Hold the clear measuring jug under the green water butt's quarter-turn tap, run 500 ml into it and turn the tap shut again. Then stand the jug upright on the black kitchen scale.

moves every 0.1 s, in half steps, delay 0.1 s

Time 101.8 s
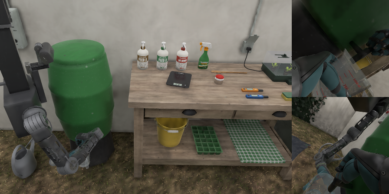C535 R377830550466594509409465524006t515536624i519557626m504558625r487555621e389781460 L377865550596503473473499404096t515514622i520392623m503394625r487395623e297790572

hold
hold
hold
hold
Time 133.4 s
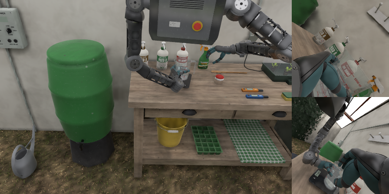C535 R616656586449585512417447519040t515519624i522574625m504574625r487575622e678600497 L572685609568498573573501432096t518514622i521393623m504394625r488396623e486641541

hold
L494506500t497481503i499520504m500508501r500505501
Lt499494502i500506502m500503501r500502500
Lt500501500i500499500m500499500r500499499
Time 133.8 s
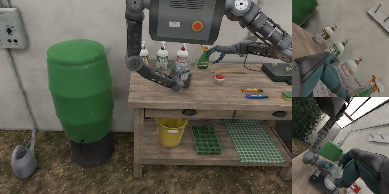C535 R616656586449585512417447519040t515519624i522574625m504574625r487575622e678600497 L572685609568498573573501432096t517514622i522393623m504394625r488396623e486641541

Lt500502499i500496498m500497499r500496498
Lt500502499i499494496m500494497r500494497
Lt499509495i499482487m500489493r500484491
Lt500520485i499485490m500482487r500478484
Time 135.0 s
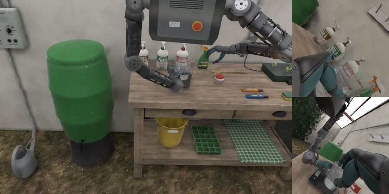C535 R616656586449585512417447519040t515519624i522574625m504574625r487575622e678600497 L570686608568498573573500432096t515536606i521370607m504370608r488369605e485641541

L461492456
L456488452
L451480448e444486478
L448474445e440482478
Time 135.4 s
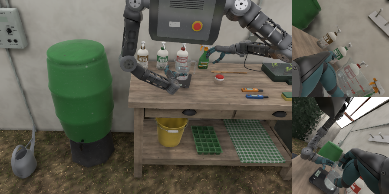C535 R616656586448585512417447519040t515519624i522574625m504574625r487575622e678600497 L563684600568499573573500432096t515536606i521370607m504370608r488369605e476639536

L449470447
L454470451
L469476468
L482486481
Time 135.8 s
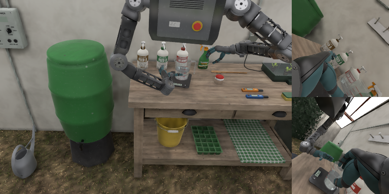C535 R616656586448585512417447519040t515519624i522574625m504574625r487575622e678600497 L552678589568499573573500432096t515536606i521370607m504370608r488369605e464635531

hold
L499498497
L500500500
L500500500
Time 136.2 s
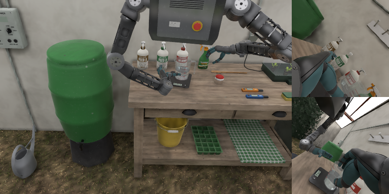C535 R616656586448585512417447519040t515519624i522574625m504574625r487575622e678600497 L550676586568499573573501432096t515536606i521370607m504370608r488369605e461634529

hold
hold
hold
hold
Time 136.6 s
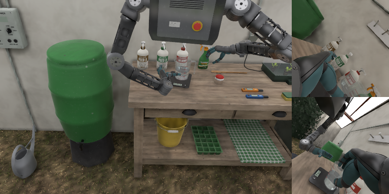C535 R616656586449585512417447519040t515519624i522574625m504574625r487575622e678600497 L550676586568498573573501432096t515536606i521370607m504370608r488369605e461633529

hold
hold
hold
hold
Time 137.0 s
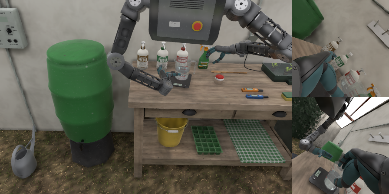C535 R616656586449585512417447519040t515519624i522574625m504574625r487575622e678600497 L550676586568498573573501432096t515536606i521370607m504370608r488369605e461634529

done
